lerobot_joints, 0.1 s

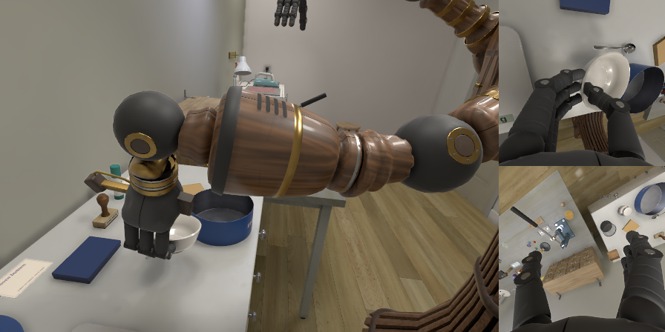R joints 112 -22 4 9 -114 -66, 667 26 1346, 0 0 -100, 0 100 0, 126, tips 0 -75 145, 23 74 147, 0 74 147, -23 74 147. L joints 43 48 44 -128 91 -100, 597 656 964, 26 -21 -94, 32 -90 29, 0, tips 0 8 144, 23 -4 146, 0 -8 147, -23 -4 145. Torso joints 804. Camera 296 905 1274, 45 -80 -40, -86 -51 7
{"right_j1.pos": 111.8, "right_j2.pos": -22.0, "right_j3.pos": 3.9, "right_j4.pos": 8.7, "right_j5.pos": -114.1, "right_j6.pos": -65.8, "right_grip.pos": 100, "right_thumb_x.pos": 0.0, "right_thumb_y.pos": -75.3, "right_thumb_z.pos": 145.1, "right_index_x.pos": 23.0, "right_index_y.pos": 73.6, "right_index_z.pos": 146.7, "right_middle_x.pos": 0.0, "right_middle_y.pos": 73.6, "right_middle_z.pos": 146.7, "right_ring_x.pos": -23.0, "right_ring_y.pos": 73.6, "right_ring_z.pos": 146.7, "left_j1.pos": 43.3, "left_j2.pos": 48.4, "left_j3.pos": 44.5, "left_j4.pos": -128.1, "left_j5.pos": 91.1, "left_j6.pos": -100.0, "left_grip.pos": 0, "left_thumb_x.pos": 0.0, "left_thumb_y.pos": 8.4, "left_thumb_z.pos": 144.5, "left_index_x.pos": 23.0, "left_index_y.pos": -4.4, "left_index_z.pos": 145.6, "left_middle_x.pos": 0.0, "left_middle_y.pos": -8.4, "left_middle_z.pos": 146.8, "left_ring_x.pos": -23.0, "left_ring_y.pos": -3.9, "left_ring_z.pos": 145.5, "t1.pos": 804.2}

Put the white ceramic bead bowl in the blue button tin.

{"right_j1.pos": 112.5, "right_j2.pos": -22.0, "right_j3.pos": 2.8, "right_j4.pos": 9.0, "right_j5.pos": -113.5, "right_j6.pos": -66.0, "right_grip.pos": 100, "right_thumb_x.pos": 0.0, "right_thumb_y.pos": -75.3, "right_thumb_z.pos": 145.1, "right_index_x.pos": 23.0, "right_index_y.pos": 73.6, "right_index_z.pos": 146.8, "right_middle_x.pos": 0.0, "right_middle_y.pos": 73.6, "right_middle_z.pos": 146.8, "right_ring_x.pos": -23.0, "right_ring_y.pos": 73.6, "right_ring_z.pos": 146.8, "left_j1.pos": 46.4, "left_j2.pos": 46.9, "left_j3.pos": 43.8, "left_j4.pos": -129.5, "left_j5.pos": 95.6, "left_j6.pos": -107.0, "left_grip.pos": 0, "left_thumb_x.pos": 0.0, "left_thumb_y.pos": -8.6, "left_thumb_z.pos": 136.0, "left_index_x.pos": 23.0, "left_index_y.pos": 2.5, "left_index_z.pos": 142.6, "left_middle_x.pos": 0.0, "left_middle_y.pos": 4.5, "left_middle_z.pos": 140.9, "left_ring_x.pos": -23.0, "left_ring_y.pos": 3.1, "left_ring_z.pos": 142.3, "t1.pos": 804.2}
